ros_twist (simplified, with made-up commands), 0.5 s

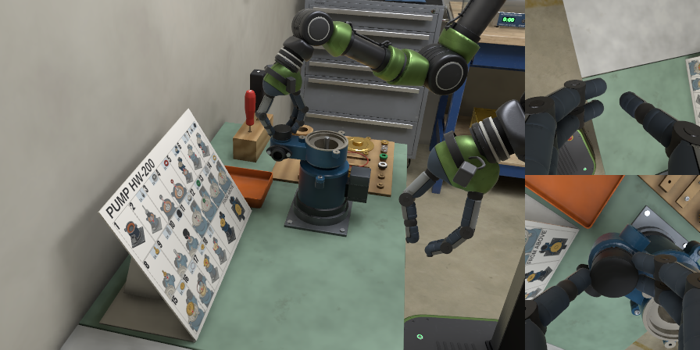R 618 -39 213, -2 0 -100, -85 -53 1, 36, tips 0 -27 144, 12 26 146, -12 27 146. L 399 457 293, 34 25 -91, 87 -45 20, 13, tips 0 15 145, 12 -14 147, -12 -15 147. Base. Camera 590 1042 740, 5 -85 -52, -100 -7 2

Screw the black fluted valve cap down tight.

right_twist: {linear: {x: -0.001, y: -0.001, z: 0.002}, angular: {x: 0.00, y: 0.01, z: 0.02}}
right_gripper: {position: 0.023}
right_thumb: {thumb_x: 0.000, thumb_y: -0.031, thumb_z: 0.010}
right_index: {index_x: 0.000, index_y: 0.021, index_z: 0.006}
right_middle: {middle_x: 0.000, middle_y: 0.026, middle_z: 0.008}
left_twist: {linear: {x: -0.001, y: 0.000, z: 0.000}, angular: {x: 0.00, y: 0.00, z: 0.00}}
left_gripper: {position: 0.012}
left_thumb: {thumb_x: 0.000, thumb_y: 0.000, thumb_z: 0.000}
left_index: {index_x: 0.000, index_y: 0.000, index_z: 0.000}
left_middle: {middle_x: 0.000, middle_y: 0.000, middle_z: 0.000}
cmd_vel: {linear: {x: 0.000, y: 0.000}, angular: {z: 0.000}}
